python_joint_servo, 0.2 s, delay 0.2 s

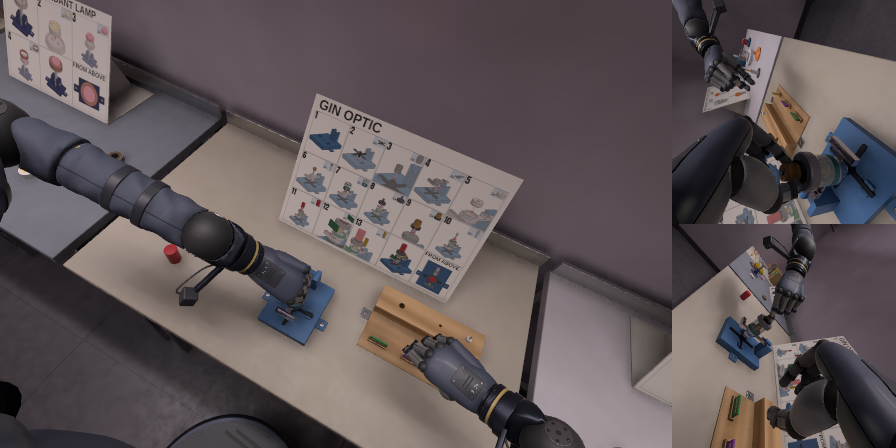R joints 99 72 -127 112 -15 27 64, 456 -195 1032, 31 37 -87, 4 91 41, 14, tips 15 26 125, 15 67 125, 6 43 74, -10 40 66, -22 39 60. L joints 87 50 -110 125 51 -30 -11, 452 66 1019, 50 -6 -86, 9 100 -2, 9, tips 16 -29 124, 17 -61 126, 7 -45 62, -10 -43 56, -22 -41 51. Torso joints 805. Camera 216 -89 1647, 53 22 -82, 53 -84 12
right.servo_j([1.721, 1.255, -2.217, 1.963, -0.257, 0.466, 1.114])
right.gripper.move(0.014)
right.move_thumb(0.015, 0.026, 0.125)
right.move_index(0.015, 0.067, 0.125)
right.move_middle(0.006, 0.043, 0.074)
right.move_ring(-0.010, 0.040, 0.066)
right.move_little(-0.022, 0.039, 0.060)
left.servo_j([1.519, 0.872, -1.916, 2.190, 0.887, -0.515, -0.191])
left.gripper.move(0.009)
left.move_thumb(0.016, -0.029, 0.124)
left.move_index(0.017, -0.061, 0.126)
left.move_middle(0.007, -0.045, 0.062)
left.move_ring(-0.010, -0.043, 0.056)
left.move_little(-0.022, -0.041, 0.051)
torso.move(0.805)

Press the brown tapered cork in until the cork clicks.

right.servo_j([1.721, 1.255, -2.217, 1.963, -0.258, 0.466, 1.115])
right.move_middle(0.006, 0.043, 0.075)
right.move_little(-0.021, 0.039, 0.060)
left.gripper.move(0.020)
left.move_thumb(0.016, -0.021, 0.124)
left.move_index(0.016, -0.071, 0.126)
left.move_middle(0.007, -0.044, 0.067)
left.move_ring(-0.010, -0.041, 0.059)
left.move_little(-0.022, -0.040, 0.053)
